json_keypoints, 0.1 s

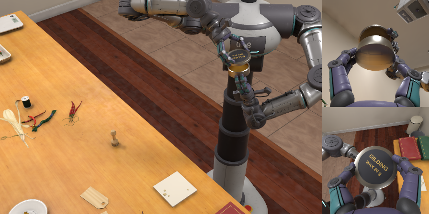R 308 -42 410, 48 65 -59, 75 -65 -10, 56, tips 0 -35 95, 8 30 97, -8 35 97. L 308 -33 359, -3 -35 94, -100 4 -1, 51, tips 0 31 96, 8 -31 97, -8 -31 97. Camera 1211 -114 994, -75 -12 -65, -13 99 -4
{"right": {"points": [250.4, -119.6, 481.1, 279.0, -17.0, 414.2, 336.3, -66.2, 406.2], "thumb": [0.0, -34.5, 95.5], "index": [7.6, 30.5, 97.1], "middle": [-7.6, 35.0, 96.6]}, "left": {"points": [310.6, 8.6, 246.3, 272.3, -31.7, 358.3, 342.9, -34.4, 359.3], "thumb": [0.0, 31.0, 95.7], "index": [7.6, -30.9, 96.7], "middle": [-7.6, -31.0, 96.8]}}

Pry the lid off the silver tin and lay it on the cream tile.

{"right": {"points": [249.7, -120.4, 484.4, 283.8, -22.5, 416.6, 330.1, -62.3, 410.2], "thumb": [0.0, 8.5, 77.9], "index": [7.6, -8.9, 80.8], "middle": [-7.6, -2.5, 86.8]}, "left": {"points": [310.7, 8.6, 246.5, 279.9, -32.0, 358.6, 335.5, -34.1, 359.3], "thumb": [0.0, -10.5, 74.9], "index": [7.6, 6.0, 83.9], "middle": [-7.6, 6.5, 83.9]}}
